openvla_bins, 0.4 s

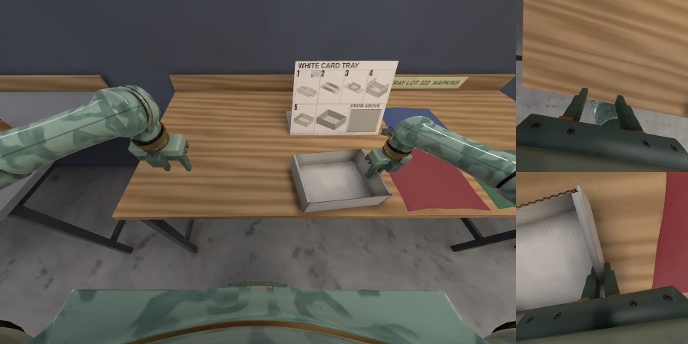R 418 10 634, -1 58 82, 99 -8 7, 9. L -229 -15 491, 0 44 90, 100 1 0, 50. Base. Head 0 54. Camera 570, 0 -58 -81

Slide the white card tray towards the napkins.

168 138 121 128 138 142 16 128 128 128 128 128 128 117 128 128 128 128 128
